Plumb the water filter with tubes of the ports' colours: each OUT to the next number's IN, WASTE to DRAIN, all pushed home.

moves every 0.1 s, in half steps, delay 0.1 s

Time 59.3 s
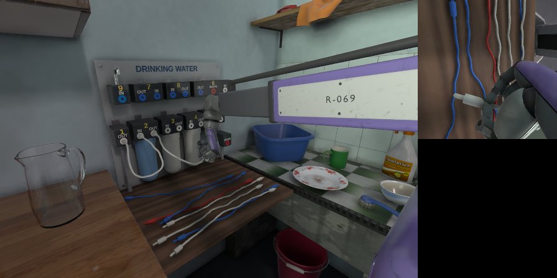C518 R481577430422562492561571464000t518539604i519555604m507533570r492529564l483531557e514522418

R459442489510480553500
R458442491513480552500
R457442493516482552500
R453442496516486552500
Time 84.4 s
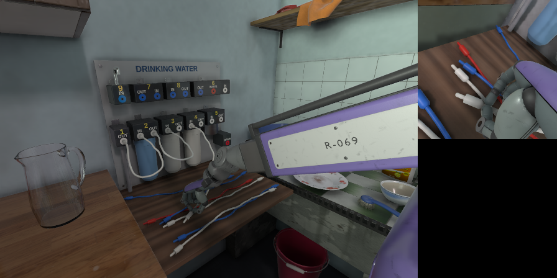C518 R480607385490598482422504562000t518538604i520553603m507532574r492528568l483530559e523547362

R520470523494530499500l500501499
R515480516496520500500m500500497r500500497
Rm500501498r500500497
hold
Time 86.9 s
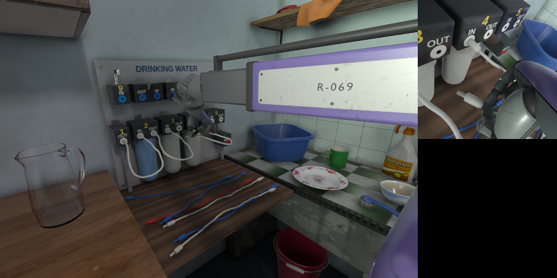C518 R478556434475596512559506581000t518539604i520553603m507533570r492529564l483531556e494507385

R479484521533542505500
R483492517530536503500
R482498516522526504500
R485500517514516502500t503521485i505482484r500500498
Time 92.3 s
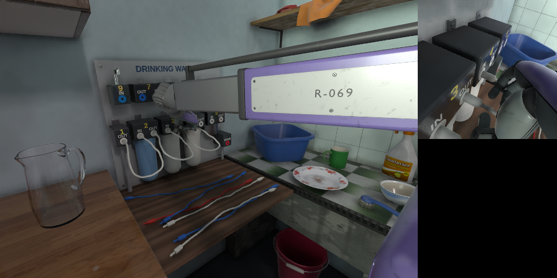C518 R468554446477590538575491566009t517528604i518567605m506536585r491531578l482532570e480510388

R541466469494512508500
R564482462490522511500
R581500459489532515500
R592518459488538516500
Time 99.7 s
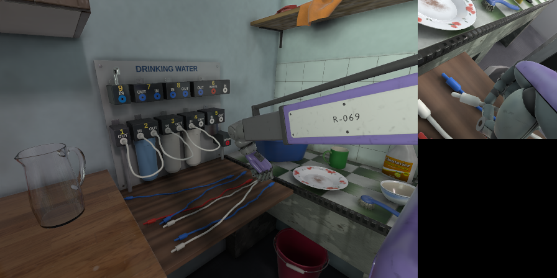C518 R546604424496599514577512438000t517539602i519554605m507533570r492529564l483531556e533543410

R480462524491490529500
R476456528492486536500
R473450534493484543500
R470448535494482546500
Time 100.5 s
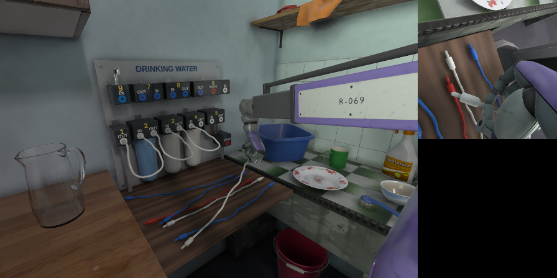C518 R532585437443582499573550453000t517540602i519554605m507533570r492529564l483531556e546524424

R470450537508480548500
R470450537513482548500
R468450536515482547500
R470452537516482545500
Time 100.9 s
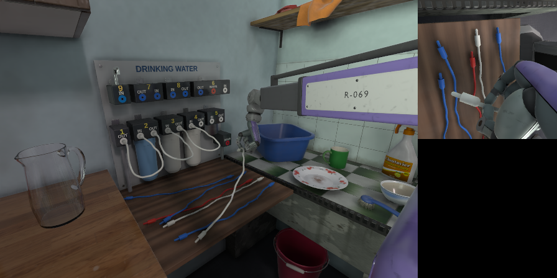C518 R525574444420559494558574466000t517540602i519554605m507533570r492529564l483531556e554519429

R467452537518482546500
R467452537521484545500
R466452539524486542500
R464454543525488541500
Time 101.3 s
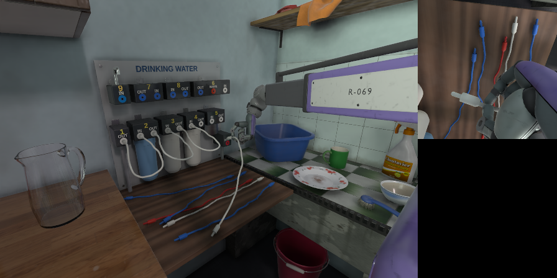C518 R517563452406533489534593484000t517540602i519554605m507533570r492529564l483531556e559517434

R464458543524490538500
R465464541520492532500
R470476537515496520500
R475484530506498510500
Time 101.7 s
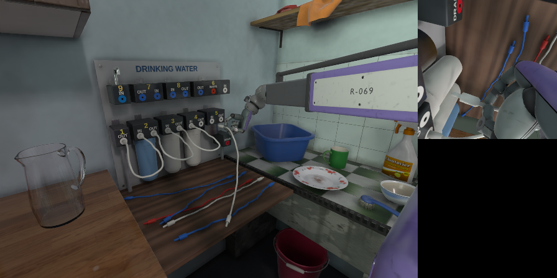C518 R509554461402511485511599501000t517540602i519554605m507533570r492529564l483531556e559518440

R485492517
hold
hold
hold
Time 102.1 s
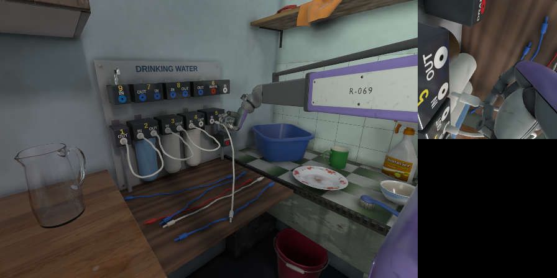C518 R506553464402509485509600502000t517540602i519554605m507533570r492529564l483531556e558518443

hold
hold
hold
hold
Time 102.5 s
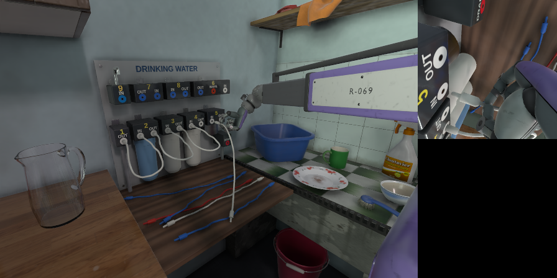C518 R506553464402509485509600502000t517540602i519554605m507533570r492529564l483531556e558518443

R496496505498498499500
R490494511499496497500
R489496515499496497500
R491498514
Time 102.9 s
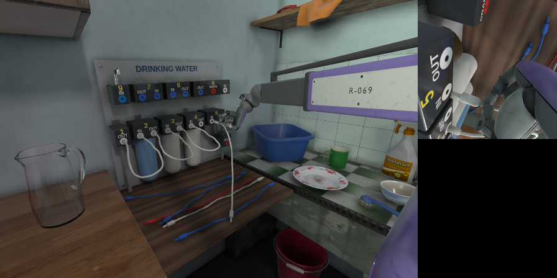C518 R505552466402510483510599502000t517540602i519554605m507533570r492529564l483531556e556517446

R492498512
R491496509
R490496511
R490498513
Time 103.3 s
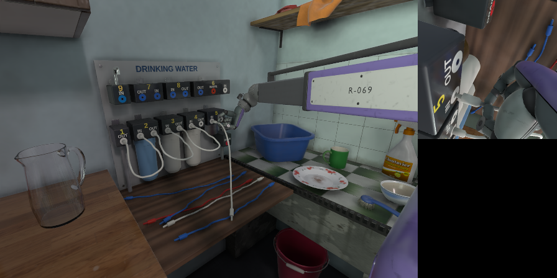C518 R503552468402510482510599502000t517540602i519554605m507533570r492529564l483531556e554517448

R489500515
R487500514
R485498517
R484500519
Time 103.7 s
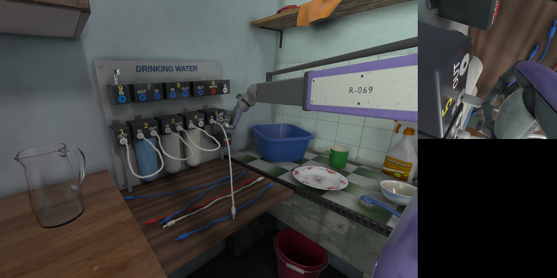C518 R502552470402510483510599501000t517540602i519554605m507533570r492529564l483531556e553517451

R486500516
hold
hold
hold
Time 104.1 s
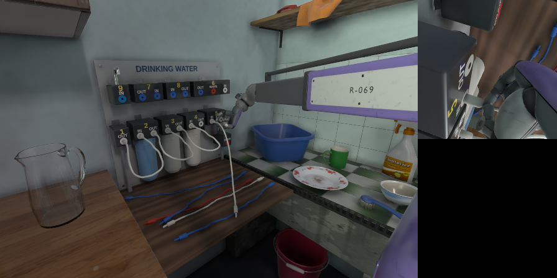C518 R501552471402510483510599501000t517540602i519554605m507533570r492529564l483531556e552517451

R495500506
R500500500
R502498496
R503498495
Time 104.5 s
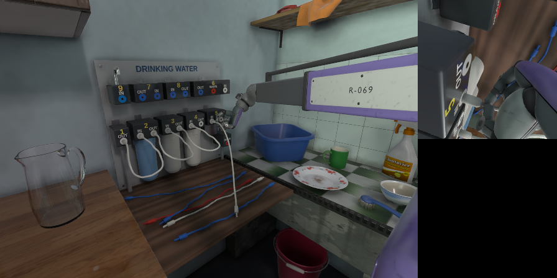C518 R502552470402510483510599502000t517540602i519554605m507533570r492529564l483531556e553517450

hold
R501498498
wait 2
Rt503519487i506478478m500500501r499500500l500500502
Rt502510495i503488488m500501504r499500503l501500506
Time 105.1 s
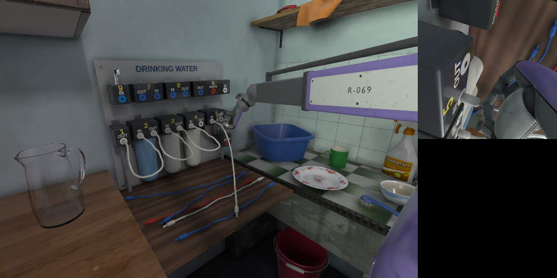C518 R502552470402510483510599502000t517540602i519554605m507533570r492529564l483531556e553517450

Rt501496500i500505497m500500511r499501510l500501510
Rt500490503i498513500m500503514r500501508l500500508
Rt501488503i498514500r500501505
Rt500489504i498510502m499503506r500501503l500500502
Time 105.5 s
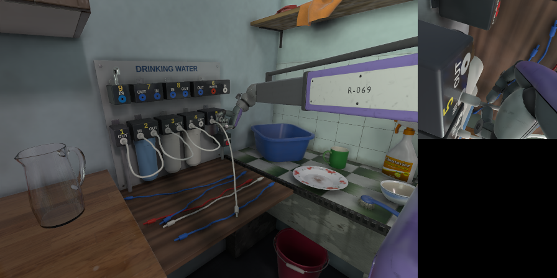C518 R502552470402510483510599502003t518531604i518565605m507535583r492530573l482531565e553517450

Rt500496500i500503501m499501503r500501503l500501502
Rr500501503l500501502
Ri500499500r500501503l500501505
Rt500501499
R511496501
R528496502
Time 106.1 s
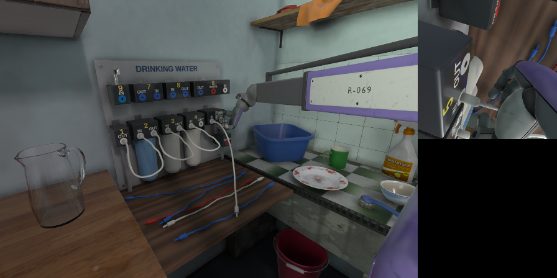C518 R502552470402510483510599502009t518528604i518568605m506536586r492531578l482532570e554517450

R543496498504496500500m500501501
R551496486513488500500
R551500471525478499500
R547506456534472498500
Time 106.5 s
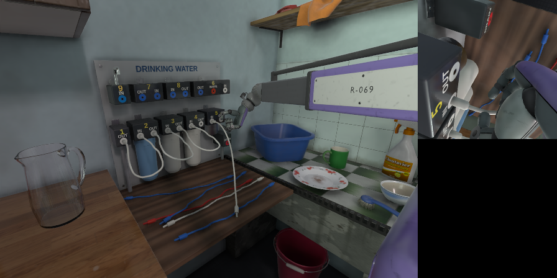C518 R511552469403512478510599508009t518528604i518568605m506536587r492531579l482532570e562516448

R544510443538468498500
R540512439541466497500
R533516438543466498500
R527518438542466500500
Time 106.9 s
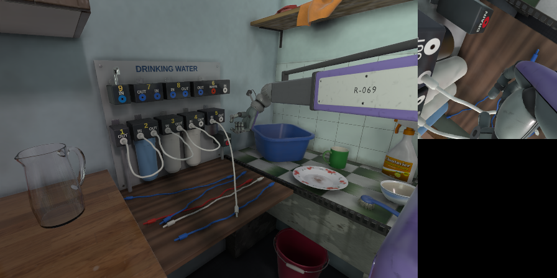C518 R520555457411522461506592538009t518528604i518568605m506536587r492532579l482532570e568517436

R523520438540466499500
R521522437540464499500
R517524440540464499500
R514524442540464499500
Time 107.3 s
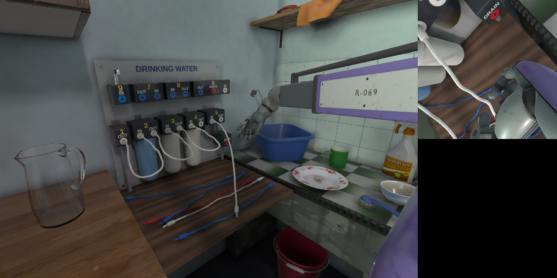C518 R525560444422536449494577563009t518528604i518568605m506536587r492531579l482532570e570520423

R511526443539464501500
R508528442539464501500
R504530444539464501500
R501530445539462501500
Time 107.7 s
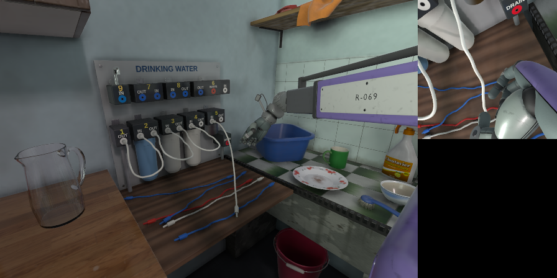C518 R527567432436551443475557579009t518528604i518568605m506536587r492532579l482532570e571524411

R501532447539460501500
R497532450538460500500
R493534450536460499500
R490534451536460499500
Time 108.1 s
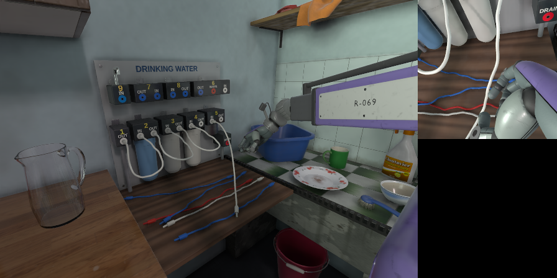C518 R528574421452567443452534581009t518528604i518568605m506536587r492532579l482532570e570529402

R490536451536460499500
R489538453536458499500
R486538456534458498500
R483540457535458496500
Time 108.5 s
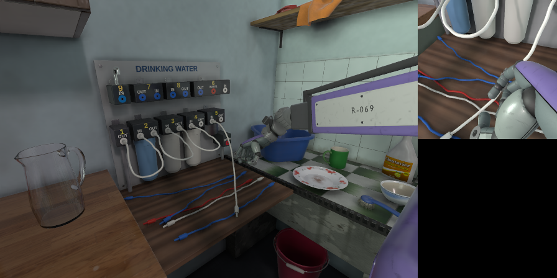C518 R526583412468581451430515570009t518528604i518568605m506536587r492532579l482532570e566534394

R482538458535460496500
R479540459533458496500
R478540461534458494500
R479542464532458493500
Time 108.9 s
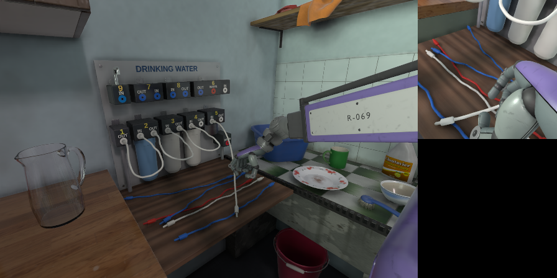C518 R522592404484592465412502548009t518528604i518568605m506536587r492532579l482532570e560539387

R480540466532458493500
R481538474529462494500
R485530480525468494500
R491524487518474495500
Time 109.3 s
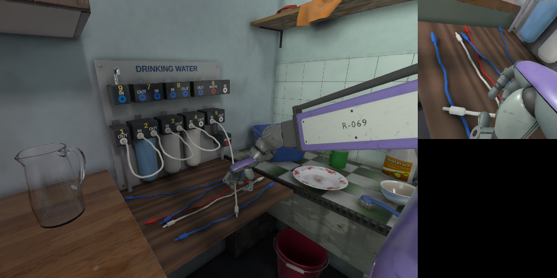C518 R518600398496599484402499521009t518528604i518568605m506536587r492532579l482532570e554543381

R496514494512484497500
R499506497
R501500498502498501500
hold
